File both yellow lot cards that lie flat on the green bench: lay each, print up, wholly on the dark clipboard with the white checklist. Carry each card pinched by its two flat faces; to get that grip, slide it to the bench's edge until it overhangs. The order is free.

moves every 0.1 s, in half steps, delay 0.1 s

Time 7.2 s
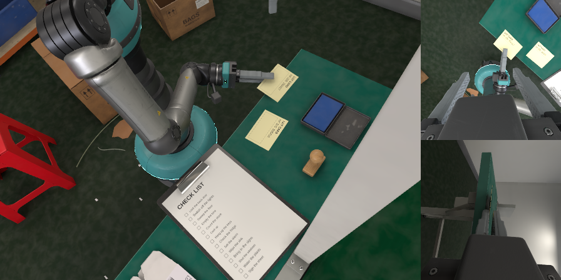C563 R516698395599514494514402489003e446666335 L514641409500600500512500401080e484591468

R503490499501500503500
R504474497504500506500
R507460494507500508500
R507452494510500511500
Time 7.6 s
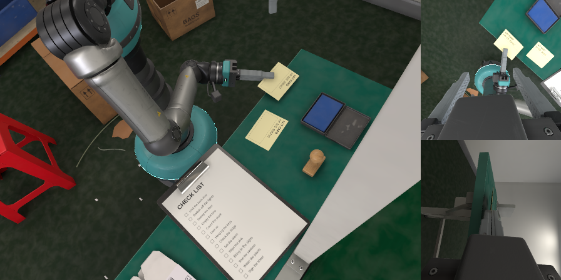C563 R516695395598516495516402488000e446666334 L514641409500600500512500401080e484591468

R506460496509500509500
R503480499
R500496500500500500500
R500500500
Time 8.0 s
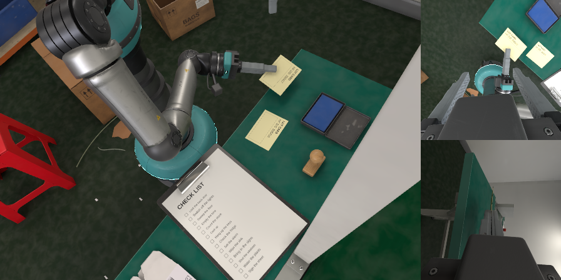C563 R518688394597522496521404482000e447664330 L514641409500600500512500401080e484591468

hold
R499496482503502504500
R498488457506504507500
R494482429509504509500e494464433
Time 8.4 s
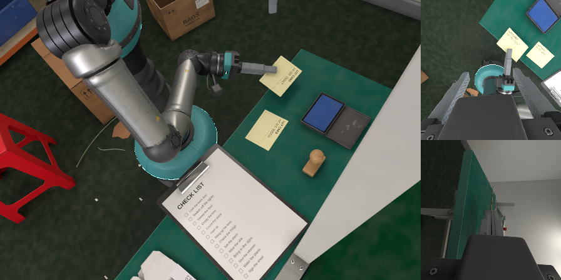C563 R517687392597524495523405481000e447663329 L514641409500600500512500401080e484591468

R489480405511504510500e489446411
R486482392510504511500e479432402
R483486390508504511500e474420404
R480488391507504508500e475410411
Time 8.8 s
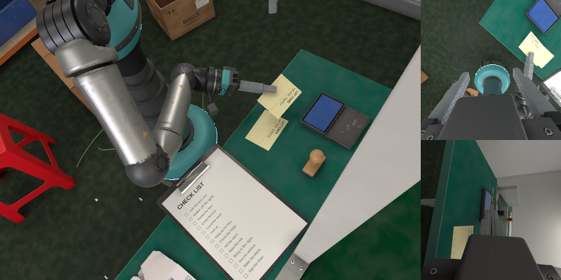C563 R515683371595532495530408474000e444652312 L514641409500600500512500401080e484591468

R481490390508504506500
R479492389506504505500
R479494389506502505500
R477496388506502507500
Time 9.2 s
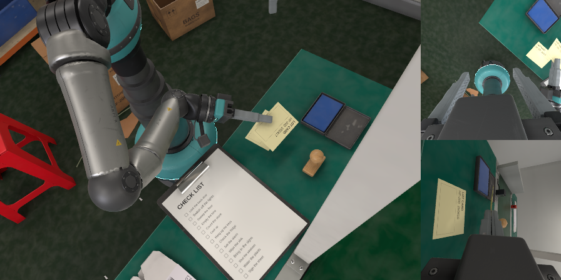C563 R510682348593537495533411468000e438631294 L514641409500600500512500401080e484591468

R477498388504502506500
R477500388505504504500
R476504390505504504500
R476506390505504504500
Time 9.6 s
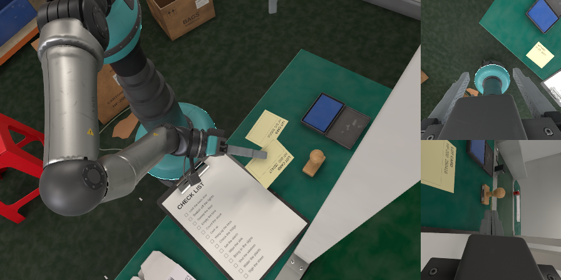C563 R505682324591541495537414464000e435607287 L514641409500600500512500401080e484591468

R476508390505502504500
R478514391505502504500
R476522390505502504500
R479528407503502504500
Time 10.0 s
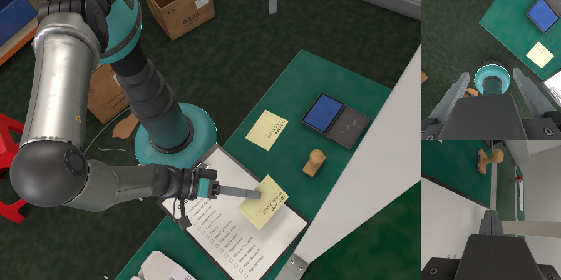C563 R499685300590544495539417461000e434593287 L514641409500600500512500401080e484591468

R485530433503502504500
R491530458
R494524480
R496516494
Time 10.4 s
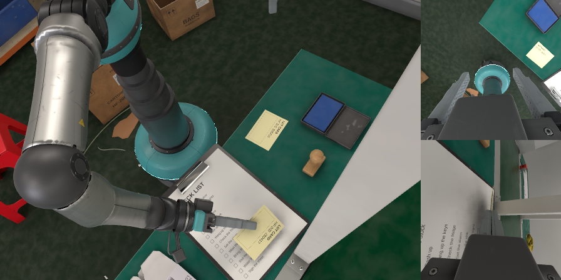C563 R496691287589546496541418459000e434595287 L514641409500600500512500401080e484591468

hold
hold
R502500501500500500518
hold
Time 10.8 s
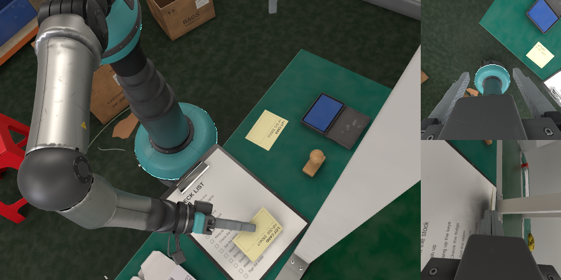C563 R496692287589546495541418459000e434597287 L514641409500600500512500401080e484591468

hold
hold
hold
R494506504
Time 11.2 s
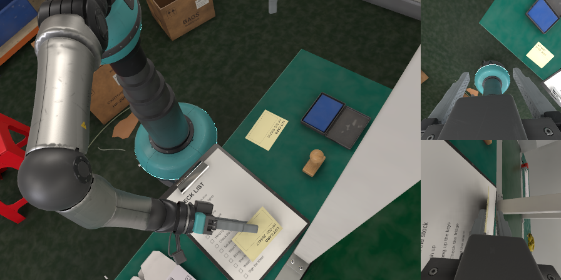C563 R496692287589546495541418459018e434597287 L514641409500600500512500401080e484591468

R486518511
R476520522
R470510532
R468496531
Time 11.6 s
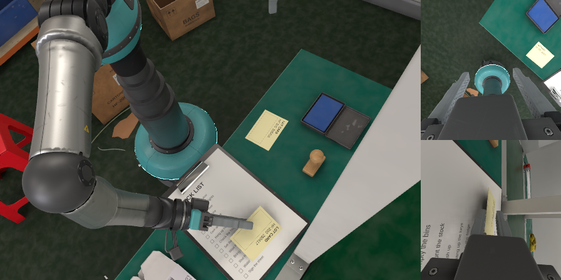C563 R492695291589546495541418459018e433600287 L514641409500600500512500401080e484591468

R473486525
R483470518
R490454513
R495460506
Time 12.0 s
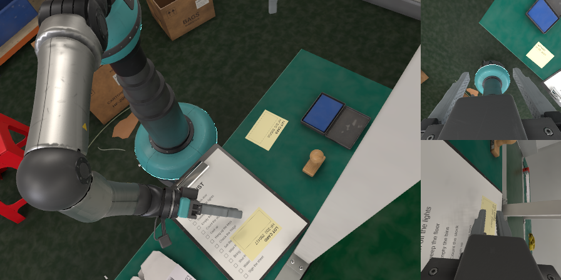C563 R487691296589546495540418459018e433597287 L514641409500600500512500401080e484591468

hold
R500496500
hold
R500500500500500500522
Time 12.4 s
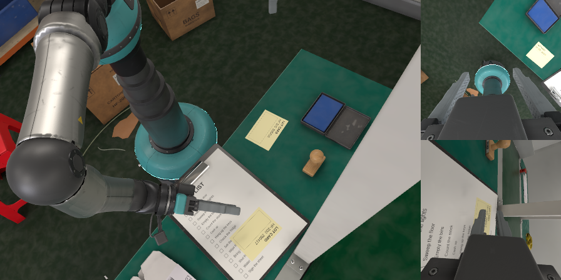C563 R487687296589546495540418459018e434592287 L514641409500600500512500401080e484591468

R507496514497498501500
R519486535494496504500
R532478559490494507500
R541478578489492510500
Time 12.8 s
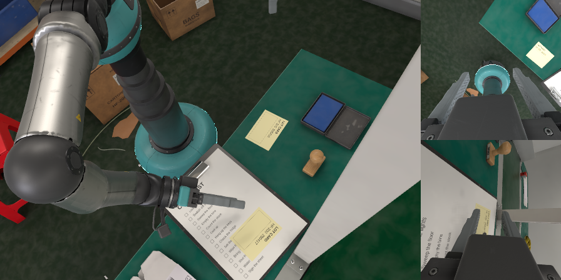C563 R490685301588548495543418462040e434590288 L514641409500600500512500401080e484591468

R546484590486490511500
R547488593486490511500
R548494595486490511500
R548500595484490510500
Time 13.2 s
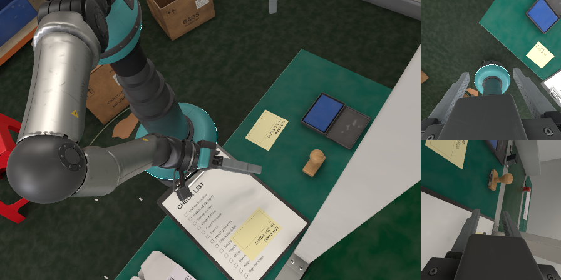C563 R500681320584554496551418474040e435591288 L514641409500600500512500401080e484591468

R547508593484490510500
R546516590483490512500
R545528589485490513500
R543544584486490511500e532628541
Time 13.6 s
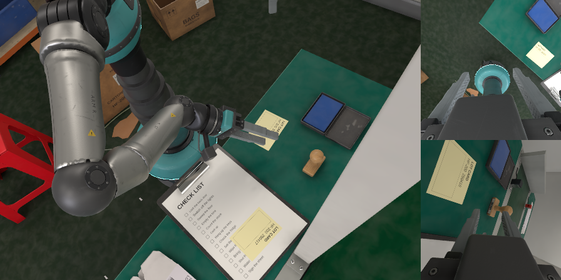C563 R511683340580560495559421487040e436611288 L514641409500600500512500401080e484591468

R533552566489492508500e533600544
R522554543493494506500e519570535
R509544519496496503500
R501530507
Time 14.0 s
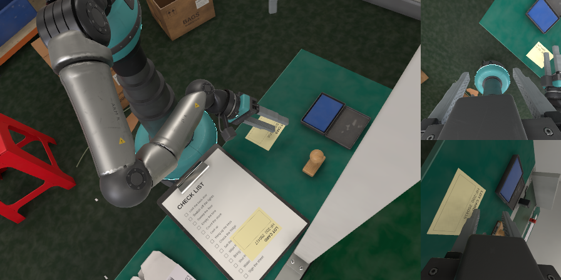C563 R517694352576564495564423495040e442633296 L514641409500600500512500401080e484591468

R499516502
hold
hold
R490508507
R480510515
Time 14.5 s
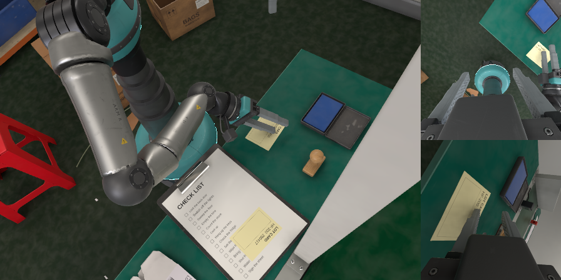C563 R517696352577564495564423496039e442636298 L514641409500600500512500401080e484591468

R466510526
R456512533
R453512535
R453512535
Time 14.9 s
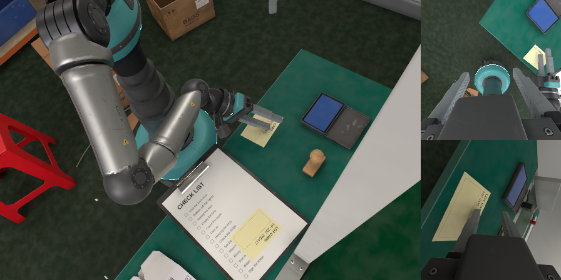C563 R513696356578563494563422496038e441639299 L514641409500600500512500401080e484591468

R460512530
R468512522
R477508516
R484502510
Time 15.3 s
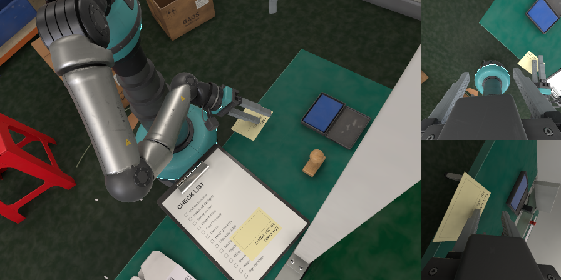C563 R507696361578562494562422496038e439643302 L514641409500600500512500401080e484591468

R488492508
R483482508500500500500
R457478511499500488500
R425484518499500478500
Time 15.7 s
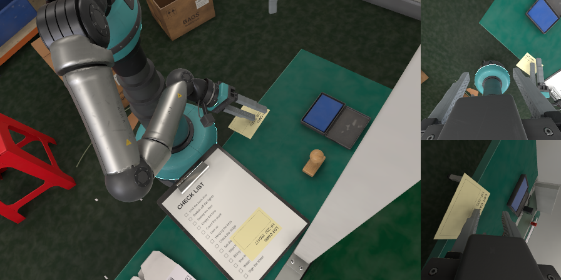C563 R504694363577563495563423496040e439643302 L514641409500600500512500401080e484591468

R416490518501500470500
R424496517503500466500
R437506513503502464500e452526517
R451512510503502464500
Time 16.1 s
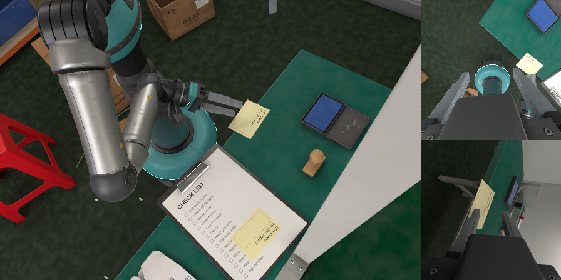C563 R488691367588547495547412495040e428648304 L514641409500600500512500401080e484591468

R468518507505502465500
R479524503507500466500
R491524500506500472500
R496520498504502482500
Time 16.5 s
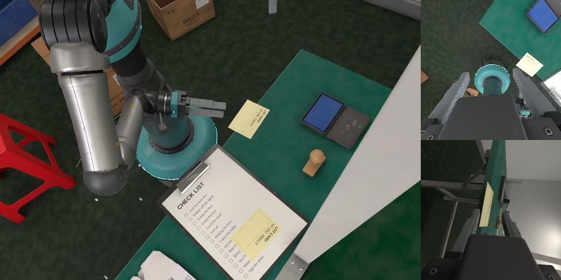C563 R480695368597523494522403491040e421654309 L514641409500600500512500401080e484591468

R501512498502502490500
hold
hold
hold
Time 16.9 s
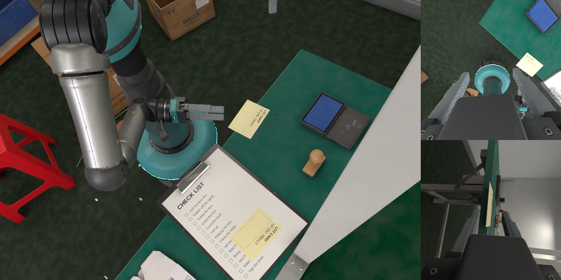C563 R479698368599514494513402489040e420656312 L514641409500600500512500401080e484591468

R543500498
R581500496
R577500496
R545500499
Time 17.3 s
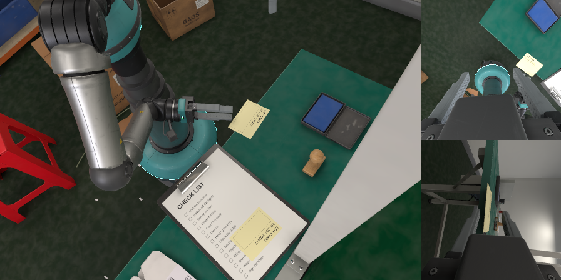C563 R488698368599514494513401489040e424656312 L514641409500600500512500401080e484591468

R521500499
hold
hold
R500500500500500500460
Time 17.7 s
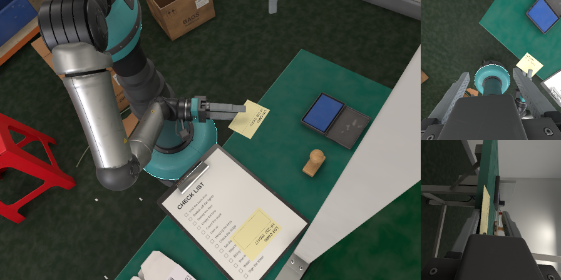C563 R494698367599514494513402489040e426656312 L514641409500600500512500401080e484591468

hold
hold
hold
hold
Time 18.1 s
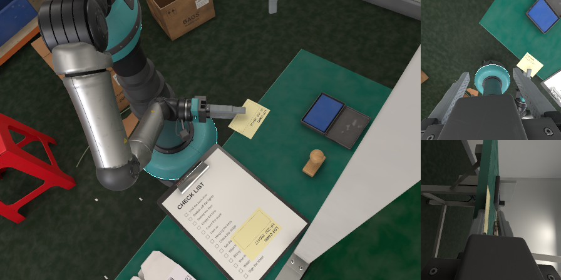C563 R494698367599514494513402489017e426656312 L514641409500600500512500401080e484591468

hold
R500496500
R501484498503500504500
R504470497506500507500
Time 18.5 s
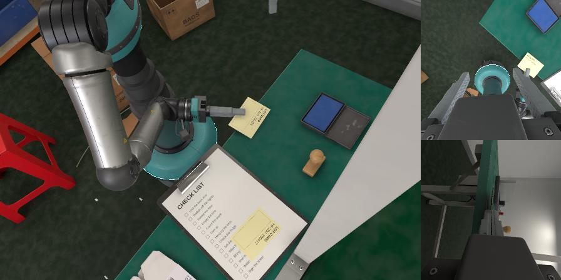C563 R494698367599514494513402489000e426656312 L514641409500600500512500401080e484591468

R506456496508500511500
R509450495510500511500e516470470
R505468498
R503488499501500503500
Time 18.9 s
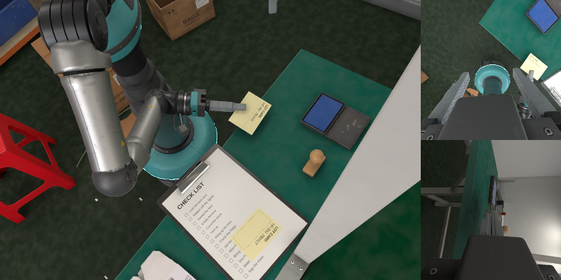C563 R495689366598521495520404483000e428651307 L514641409500600500512500401080e484591468

hold
R500500500
R500500496
R499492478505504504500
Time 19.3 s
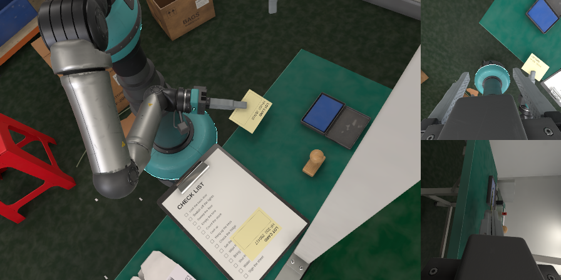C563 R496688366597523495522404483000e429650306 L514641409500600500512500401080e484591468

R497482454510508511500
R491476430510510516500
R486478412510510516500
R481482403511510514500
